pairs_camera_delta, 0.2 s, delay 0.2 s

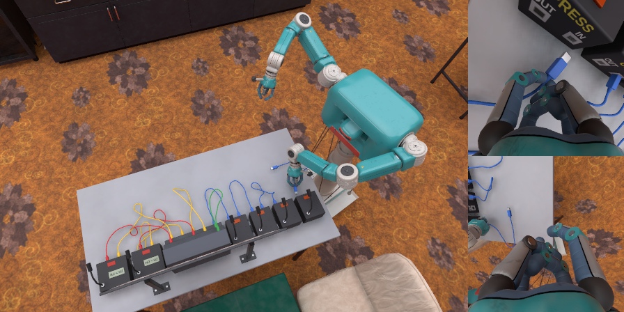R 157 -311 1712, -22 74 63, 45 -50 74, 0, tips 0 18 95, 11 0 123, 0 -16 67, -12 0 123. L 331 158 1755, 8 85 52, 10 51 -85, 0, tips 0 -18 95, 8 0 121, 0 16 67, -7 0 121. Base. Camera 1659, 1 -47 -88

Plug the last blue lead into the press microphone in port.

R: position x=+0 y=+0 z=+0 thumb thumb_x=+0 thumb_y=+5 thumb_z=-10 index index_x=+0 index_y=+0 index_z=+0 middle middle_x=+0 middle_y=+0 middle_z=+9 ring ring_x=+1 ring_y=+0 ring_z=-1 | L: position x=-3 y=+16 z=-5 rotation rx=+1.2 ry=-5.7 rz=-12.3 thumb thumb_x=+0 thumb_y=-5 thumb_z=-10 index index_x=-9 index_y=+0 index_z=-5 middle middle_x=+0 middle_y=+0 middle_z=+8 ring ring_x=+9 ring_y=+0 ring_z=-6 | base forward=+0 left=+0 turn_left=+0.0
